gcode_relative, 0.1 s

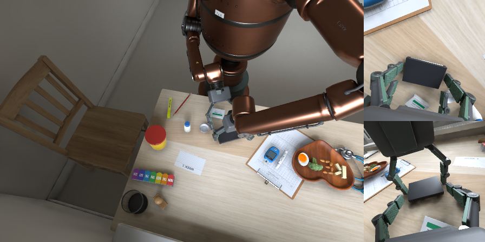R 320 363 31, 23 81 -53, 96 -28 0, 125. L 332 403 14, -2 -6 -100, 96 -28 0, 122. Camera 684 623 850, -21 -42 -88, -86 51 -4

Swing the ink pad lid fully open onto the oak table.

G4 P0
